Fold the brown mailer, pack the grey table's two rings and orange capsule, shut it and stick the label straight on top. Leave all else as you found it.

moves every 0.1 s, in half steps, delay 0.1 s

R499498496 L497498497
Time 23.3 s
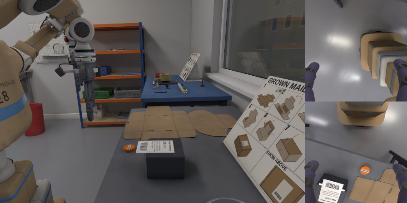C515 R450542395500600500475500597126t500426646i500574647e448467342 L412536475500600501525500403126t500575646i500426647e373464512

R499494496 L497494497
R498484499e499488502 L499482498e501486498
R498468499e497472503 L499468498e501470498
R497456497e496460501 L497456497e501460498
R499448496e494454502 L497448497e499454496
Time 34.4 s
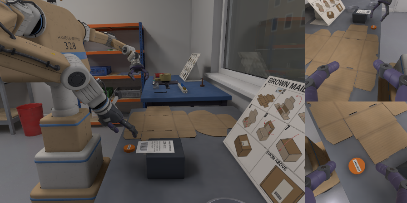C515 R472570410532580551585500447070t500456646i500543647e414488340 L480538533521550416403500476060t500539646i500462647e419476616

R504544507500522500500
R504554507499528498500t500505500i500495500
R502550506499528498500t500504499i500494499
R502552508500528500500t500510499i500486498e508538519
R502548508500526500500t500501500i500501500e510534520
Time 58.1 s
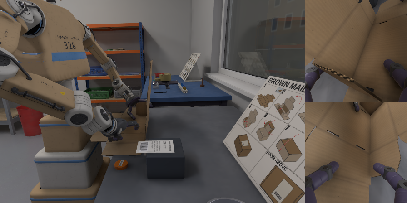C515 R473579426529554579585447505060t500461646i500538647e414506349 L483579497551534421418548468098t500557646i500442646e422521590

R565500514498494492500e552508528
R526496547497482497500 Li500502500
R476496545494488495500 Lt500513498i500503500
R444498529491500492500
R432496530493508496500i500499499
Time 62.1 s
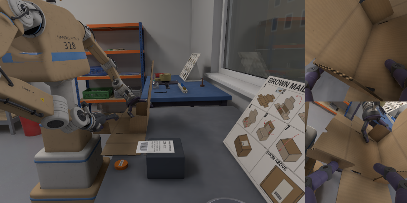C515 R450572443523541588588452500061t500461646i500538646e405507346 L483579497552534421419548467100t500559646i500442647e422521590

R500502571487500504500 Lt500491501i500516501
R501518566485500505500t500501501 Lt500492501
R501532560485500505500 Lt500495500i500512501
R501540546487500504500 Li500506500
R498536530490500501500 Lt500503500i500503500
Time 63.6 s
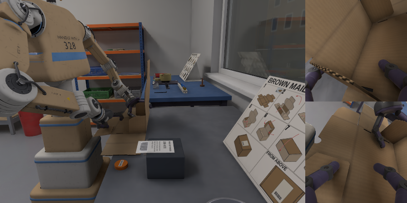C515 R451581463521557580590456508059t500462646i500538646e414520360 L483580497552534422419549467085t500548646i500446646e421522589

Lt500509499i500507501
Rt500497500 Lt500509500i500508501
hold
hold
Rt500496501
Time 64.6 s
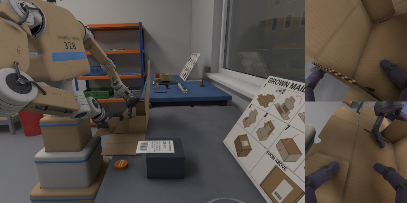C515 R451580463521556580590457506061t500461646i500538646e414520360 L483580497553534422420549467084t500550645i500449647e421522589

R494456437518532511500e456458448
R492476438518532511500
R488492439520534511500t500501500 L494512502
R483502442520534511500t500502499
R475514449520534511500t500503499 Lt500500501i500497499
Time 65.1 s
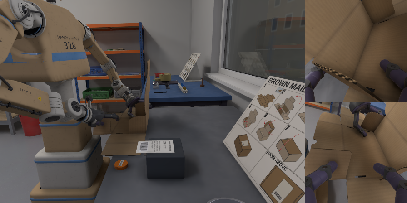C515 R449573446539547579591469474063t500459646i500538646e402511349 L483580497553533422420549467084t500550645i500450647e421522589

R468526455520534511500t500502500 L494510502t500499501i500495498
R464528463519532509500 Li500494498
R464526469519534509500 Lt500502501i500498499
R468522476519534509500 Lt500505501i500502500
R471520479517532509500 Lt500508500i500508501
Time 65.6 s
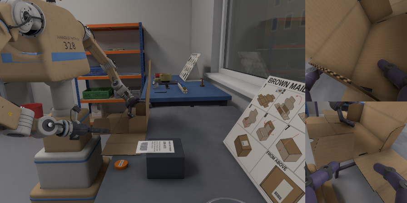C515 R441580435557539572581486443060t500461646i500538646e388511348 L483581497552534422419549468087t500546646i500442645e421522589

R475518485517532509500
R480522487517532509500 L499508502
R488546489512520505500
R495568491
R499550496500502500500
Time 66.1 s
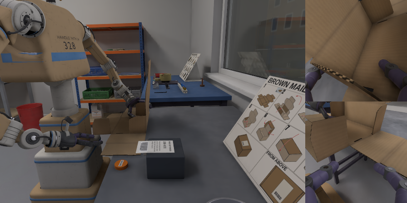C515 R437589431571533562566500425060t500461646i500538646e378518355 L483580497552534422419549467085t500548646i500446646e422522589

hold
hold
hold
Rt500483499
Rt500490501
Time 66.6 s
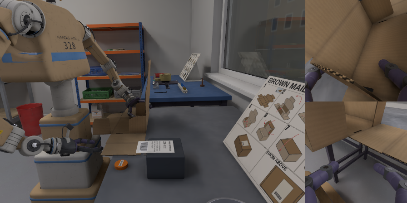C515 R437593431571534562566500425061t500461646i500538646e377521359 L483580497552534422419549467085t500548646i500446646e421522589

Rt500492501
Rt500496502
Rt500494501
Rt500493501
Rt500493500
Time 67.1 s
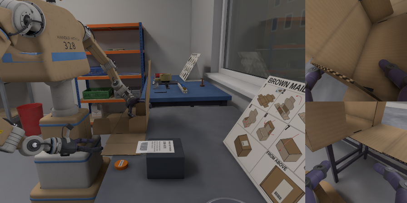C515 R437593431571534562566500425076t500445648i500538646e377521359 L483580497552534422419549467085t500548646i500446646e421522589

Rt500493500
Rt500493499
Rt500493499
Rt500493499
Rt500494499
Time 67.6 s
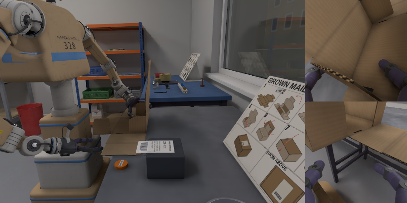C515 R437593431571534562566500425088t500434647i500538646e377521359 L483580497552534422419549467085t500548646i500446646e421522589

R501498504t500494499
R517498514t500494499
R531498526t500494499
R539498532t500494498
R538494530t500494497
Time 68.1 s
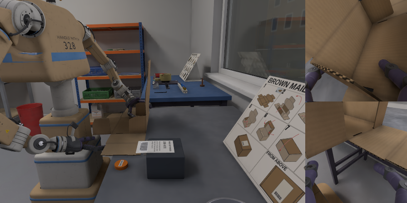C515 R441593435571534562566500425098t500424646i500538646e379523360 L483580497552534422419549467085t500548646i500446646e421522589

R525474520503500503500t500496498
R508450506e514478471
R507440504499500502500
R514440506493500498500
R519440507488500495500t500501501 Lt500504500i500502501
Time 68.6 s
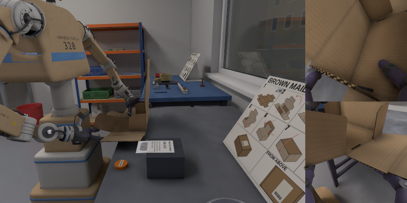C515 R446584438570536562566500425102t500420644i500538646e383521358 L483580497552534421419548467084t500547646i500446646e421522589

R524444510485498492500t500503502 Lt500505499i500503502
R527450513480496487500 Lt500507499i500505503
R530452518477494484500t500501501 Lt500511499i500510503
R533454520476492482500 Lt500514499i500517502
R531456520476490482500 Lt500516499i500518501
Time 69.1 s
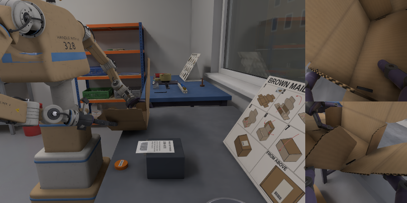C515 R452572440571540558569480430102t500419644i500538646e385518354 L483580497553533422419548466087t500546645i500443647e421522589

R528460523475490480500
R520466525475490478500t500500499
R516470527477488478500t500498497
R516472527477486478500t500498497 Lt500501501
R518476532478484483500t500503499
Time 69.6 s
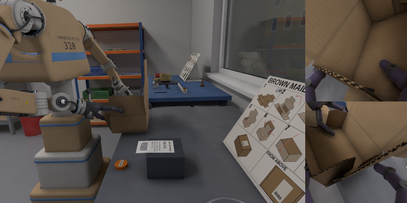C515 R458563446572540557570452447108t500414640i500539646e389520355 L484580497553533422420549466078t500549645i500454648e421522589

R518484539481480491500t500508504 Lt500501501
R516490541486476502500t500511507 Lt500504501
R518496539490474509500 Lt500508500
R520502532492474517500 Lt500512500
R520506525494474523500
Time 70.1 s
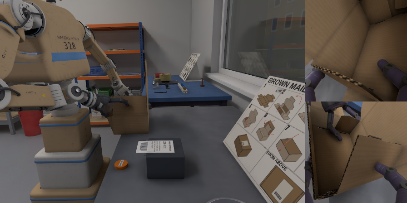C515 R462561456559548565578445470106t500418643i500541646e399521357 L484580497553534422420550467077t500546647i500453647e421522589

R520512517495478526500
R516516512497482532500
R515518510498484534500
R512518507496484535500
R490512503488480524500
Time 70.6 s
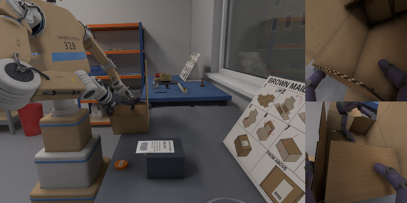C515 R465565460533561572593466487102t500421644i500539646e419515358 L484580497553534422420550467077t500547647i500454648e421522589

R470506496481472512500e553474516
R460502493474466505500t500497499e555472517 Lt500504498
R468502491470462503500t500497499e564470527 Lt500506497
R478502490469460501500t500498499 Lt500508496
R486500489466460499500 Lt500511497
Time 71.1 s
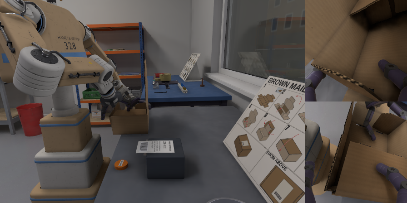C515 R458566458509577563594473519107t500420644i500544646e433508362 L484580497553534422420550467077t500547645i500454648e421522589

R493498490467462493500t500501500 Lt500512499
R499498490468462484500 Lt500513501
R502498491469462480500
R504498493471462479500e552462556
R507498494470462477500e554446557
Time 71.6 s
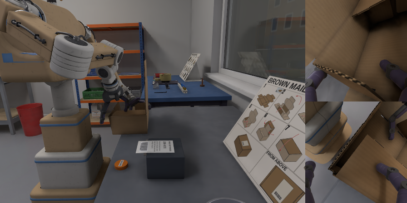C515 R458567455502592540577473558106t500421644i500543646e448500374 L484580497553533422420549467077t500550645i500456648e421522589

R508498493472464477500e550440556
R508500493483468472500e527460529
R510506493498470465500e498496492
R512510492507468460500e479516463
R512510492511468459500e460532443
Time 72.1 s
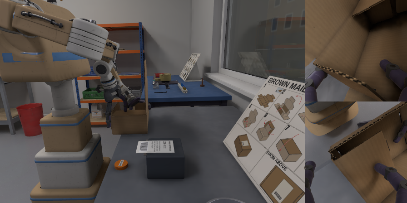C515 R461567453518594530546465582102t500421644i500540646e456490382 L484580497553533422420549467076t500550646i500457648e421522589

R513508496512470461500
R513508496510474464500
R510504493507484475500
hold
hold
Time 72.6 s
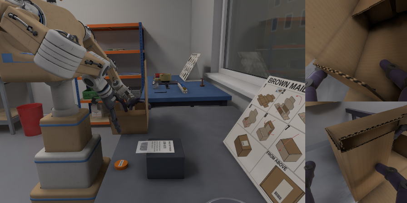C515 R465569452536583543514450585104t500421644i500541646e445499367 L484580497553534422420549467076t500550646i500457648e421522589

hold
Lt500500501i500491500
Li500483499
Lt500502501i500478498
Lt500507500i500483497
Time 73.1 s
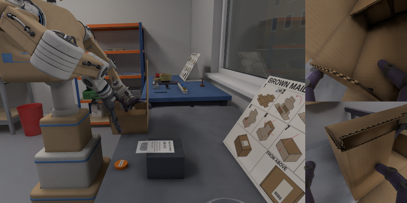C515 R465569452536583543515449585104t500421644i500541646e443499366 L483581497552534422419549467085t500546646i500444648e421522589

Lt500511500i500495499
Lt500515499i500506501
Lt500519498i500507501
Lt500520497
hold
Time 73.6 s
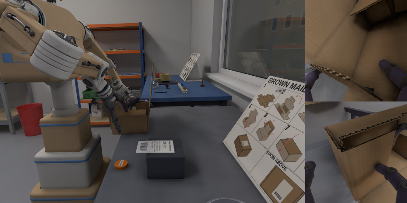C515 R465569452536583543515449585104t500421644i500541646e443499366 L483580497552534422419549467093t500549646i500439647e421522589

Lt500514497
Lt500510497
Lt500506497
R498498501499502502500 Lt500503499
R493496504495512518500 Lt500502500
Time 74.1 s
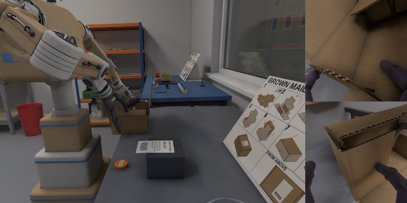C515 R465569452536583543515449585104t500421644i500541646e443499366 L483581497553534422420550467093t500549643i500440647e421522589

R489492505489524534500 Li500502500
R488488503486530544500
R490488503484532546500
R490490503490532543500
R490490503497532540500
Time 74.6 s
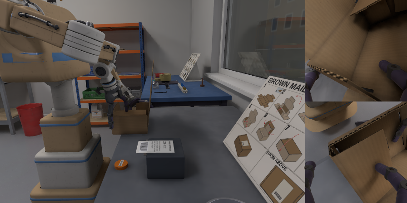C515 R462567453515594530548466581104t500421644i500541646e455492379 L483581497553534422420549467092t500548644i500439646e421523589

R490496503510534535500
R489500505522536531500
R489502505527538528500
R490500507528540525500e462524449
R492500509531540522500e456526448
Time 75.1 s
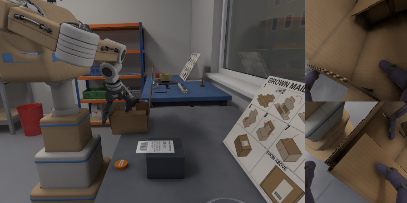C515 R460566455499590543579475556104t500421644i500541646e452494375 L483581497553534422419549467092t500547644i500439646e421523589

R499502511532540518500
R505504511534542511500
R512504511533542505500
R519502509530538502500
R527502507525534501500
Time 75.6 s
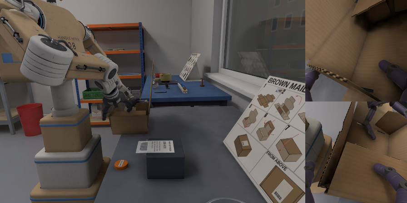C515 R461567459509575566595474516101t500421644i500538646e439502362 L483581497553534422419549467092t500547644i500439646e421523589

R533502505520528498500
R535502504516524497500
R525500501510516497500t500500501
Rt500504502
R504500501t500506503
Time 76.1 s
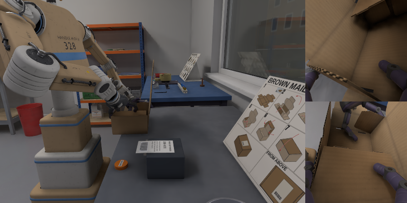C515 R468567460523565573596473494104t500418643i500538646e431508359 L483581497553534422420549467092t500547644i500439646e421523589

Rt500505503
R500500500500500500500t500506503
R483500499492488500500t500505503
R466502498484476501500
R465502494477468499500t500495497
R470500490472462498500t500488493
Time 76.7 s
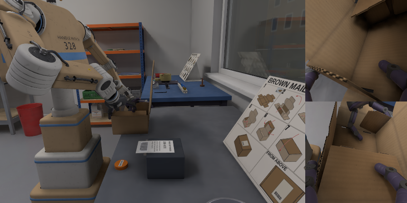C515 R465567460517569571596474503100t500424646i500541646e433506360 L483581497553534422420549467092t500547644i500439646e421523589

R478496488468460499500t500490494e563460536
R486496487468460497500t500500499e565456545
R495496489467460489500t500505503
R499496490468462482500t500506503
R504496491469462480500t500504502
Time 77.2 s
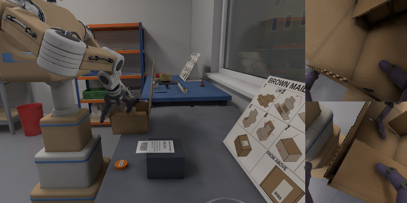C515 R459568456499585552587475543108t500417642i500542646e446497369 L483581497553534422420549467092t500547644i500439646e421522589

R504498493470462477500
R507498494472462475500
R507498494474464474500
R508500493487468470500
R510504493500468465500
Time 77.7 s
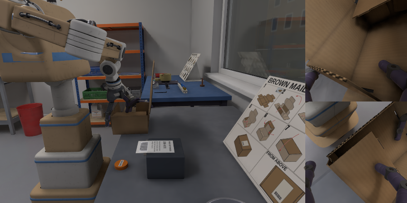C515 R461568454505596529560474576103t500421644i500541646e456490382 L483581497553534422420549467092t500547644i500439646e421522589

R513508494508470462500
R513510496511470459500t500499500
R513510496513470461500
R513508496512472463500
R511502495507484475500
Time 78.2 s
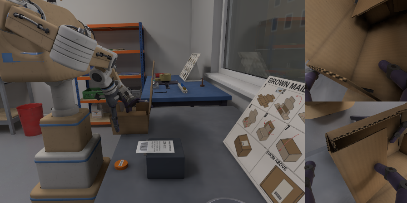C515 R466570453528588539523454586103t500420644i500540646e448497371 L483581497553534422420549467092t500547644i500439646e421522589

hold
hold
hold
Rt500504500
Rt500511504
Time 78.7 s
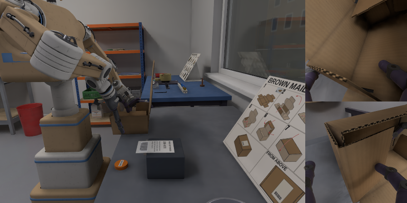C515 R467570452534583544511450586104t500420644i500541646e443500366 L483581497553534422420549467092t500547644i500439646e421522589

Rt500512504
Rt500513504
Rt500510502
Rt500509501
Rt500508500
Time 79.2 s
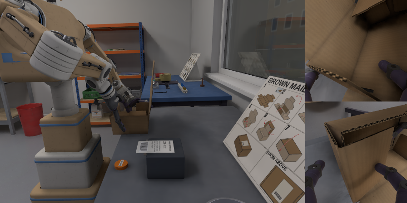C515 R467570452534583544511450586087t500437649i500541646e443500366 L483581497553534422420549467092t500547644i500439646e421522589

Rt500509500
Rt500509499
Rt500510499
Rt500510498
Rt500510497
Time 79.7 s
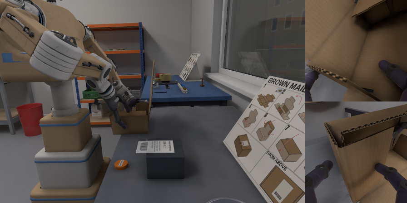C515 R467570452534583544512450586072t500452649i500541646e443500366 L483581497553534422420549467092t500547644i500439646e421522589

Rt500501498i500500501
R501498498494496493500t500509499
R505498496486494487500t500512500e520492519
R508496500483494486500i500500499
R508496500483494486500t500500499i500495499
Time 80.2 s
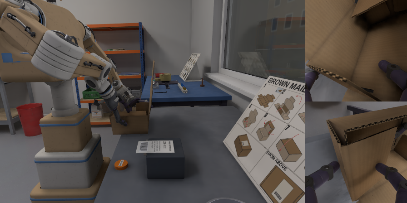C515 R468570452537583541507453588060t500465646i500542647e444499367 L483581497553534422420549467092t500547644i500438646e421522589

R508500500482494489500t500500499i500489499
R506506498483496492500i500490499
R503512497482498497500i500492500
R499518498482500501500
R498520501482500501500
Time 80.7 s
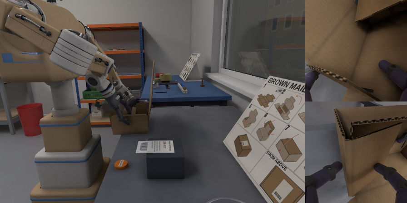C515 R470571452542585531499466594054t500468646i500539646e450498375 L483581497553534422420549467092t500547644i500438646e421523589

R499520502482500501500
R499522502484500503500t500506499i500492499
R499526502486500502500i500492499
R498530501485500500500t500505499i500492499
R498526501487500500500t500504500i500493500
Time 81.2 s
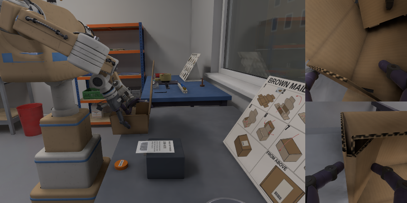C515 R470577452541589519500480598043t500472645i500532646e455500388 L483581497553534422420549467092t500547644i500439646e421523589

R498516501492500500500t500504500i500493500
Rt500505500i500492500
Rt500507499i500491499
Rt500508498i500490498
Rt500509498i500489497
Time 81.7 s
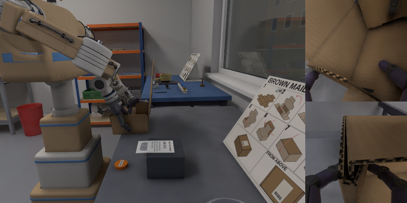C515 R470581452541590513499486599034t500476645i500526646e455502392 L483581497553534422420549467092t500547644i500439646e421523589

Rt500510498i500488497
Rt500511498i500488497
Rt500508498i500492498
Rt500504499i500497499
Ri500499500
